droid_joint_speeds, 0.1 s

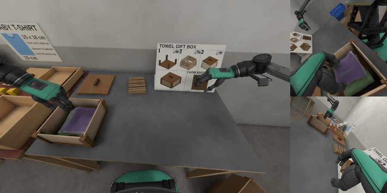R joints 81 74 -80 81 144 -69 -84, 507 -322 142, 9 34 -94, 24 91 35, 43, tips 15 18 124, 24 76 125, 6 76 125, -10 40 66, -22 39 60. L joints 77 84 -70 101 122 -85 -82, 401 350 142, 0 5 -100, 12 99 5, 44, tips 15 -17 124, 23 -76 125, 7 -76 126, -10 -40 66, -21 -39 59. Torso joints 237. Base. Head -3 40. Camera 142 -4 487, 67 -3 -74, -4 -100 1

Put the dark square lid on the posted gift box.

[0.02, -0.04, -0.01, 0.01, -0.05, 0.03, 0.07, 0.55, 0.000, 0.000, 0.000, 0.000, 0.000, 0.000, 0.000, 0.000, 0.000, 0.000, 0.000, 0.000, 0.000, 0.000, 0.000, -0.02, -0.03, -0.02, -0.11, 0.02, -0.02, -0.08, 0.55, 0.000, 0.000, 0.000, 0.000, 0.000, 0.000, 0.000, 0.000, 0.000, 0.000, 0.000, 0.000, 0.000, 0.000, 0.000, 0.000, 0.019, 0.029, 0.07, 0.00, 0.00]
